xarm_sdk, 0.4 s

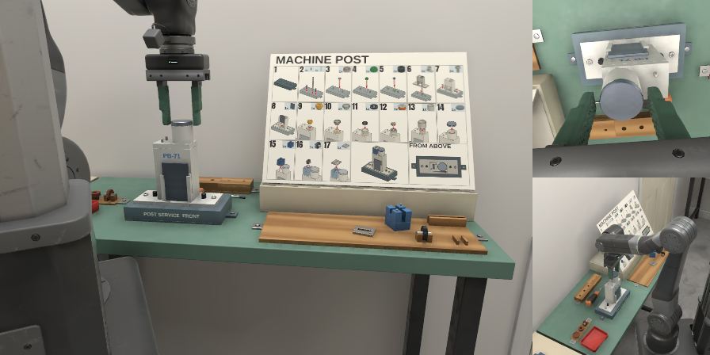R 266 -247 201, 0 0 -100, 53 85 0, 50. Camera -490 -96 303, 88 -39 -28, -40 -91 -1
arm.set_servo_cartesian([265.7, -247.5, 201.0, 179.9, 0.0, 148.3])
arm.set_gripper_position(390)

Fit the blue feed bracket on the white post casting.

arm.set_servo_cartesian([251.9, -266.5, 228.5, 179.9, -0.1, 145.8])
